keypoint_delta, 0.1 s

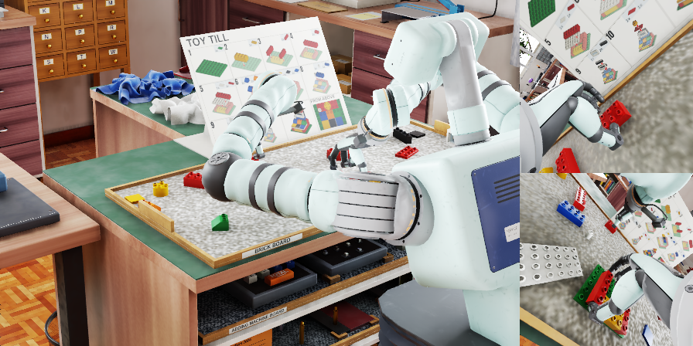R 187 672 1643, 0 100 -1, -59 1 80, 40, tips 13 3 99, 13 74 98, 5 37 53. L -22 691 1816, 0 100 0, 70 0 -72, 30, tips 13 -10 91, 13 -68 92, 5 -37 62. Camera 723, 0 37 93, 100 -1 0

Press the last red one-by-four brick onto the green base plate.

R500510500491501513509500488t500510500i501491499m500500500 L500500500500500500500500500t500501500m500500500
